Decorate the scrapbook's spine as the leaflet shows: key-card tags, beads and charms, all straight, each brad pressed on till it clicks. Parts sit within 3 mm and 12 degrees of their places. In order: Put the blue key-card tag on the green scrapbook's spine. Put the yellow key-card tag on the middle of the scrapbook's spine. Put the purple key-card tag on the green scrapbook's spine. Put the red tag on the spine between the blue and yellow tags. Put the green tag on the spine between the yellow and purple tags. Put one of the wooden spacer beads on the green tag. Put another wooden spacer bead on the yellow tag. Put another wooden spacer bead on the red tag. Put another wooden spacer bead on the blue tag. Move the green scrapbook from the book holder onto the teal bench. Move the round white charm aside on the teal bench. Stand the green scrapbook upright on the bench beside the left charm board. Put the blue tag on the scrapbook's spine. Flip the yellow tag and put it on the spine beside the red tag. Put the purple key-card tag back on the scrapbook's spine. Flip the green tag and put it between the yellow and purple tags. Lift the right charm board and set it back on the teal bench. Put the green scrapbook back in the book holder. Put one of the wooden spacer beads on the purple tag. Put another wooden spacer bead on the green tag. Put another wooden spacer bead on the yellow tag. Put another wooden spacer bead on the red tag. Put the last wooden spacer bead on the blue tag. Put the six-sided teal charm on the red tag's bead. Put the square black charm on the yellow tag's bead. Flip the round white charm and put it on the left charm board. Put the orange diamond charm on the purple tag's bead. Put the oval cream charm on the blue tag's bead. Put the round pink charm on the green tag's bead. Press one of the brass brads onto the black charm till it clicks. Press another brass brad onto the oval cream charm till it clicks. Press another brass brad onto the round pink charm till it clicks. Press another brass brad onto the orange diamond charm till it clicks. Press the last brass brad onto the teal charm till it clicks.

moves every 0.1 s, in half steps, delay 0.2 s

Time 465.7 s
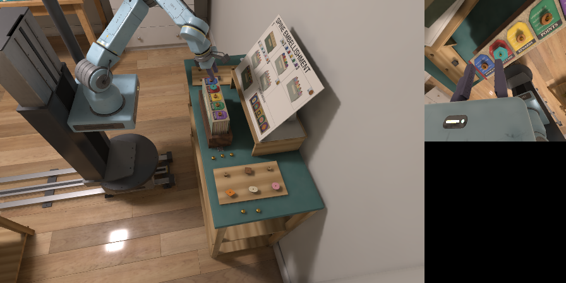C556 R510664442537592491473501404037e439614510

R506522597498482485500
R505538589498482485500
R506556579498482485500
R505570569498480485500e475548542
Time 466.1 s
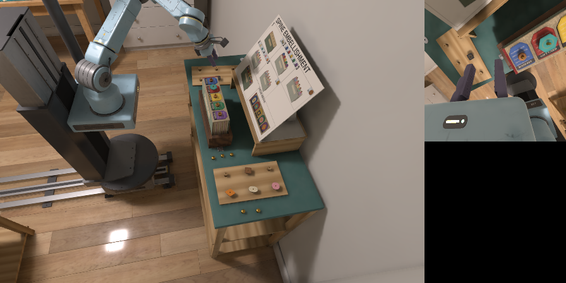C556 R512665464547588494485502401037e428618522

R504580558499482486500e486554539
R504584547499484486500e493556534
R503582538498486487500e497556530
R503580535498486490500e500556527
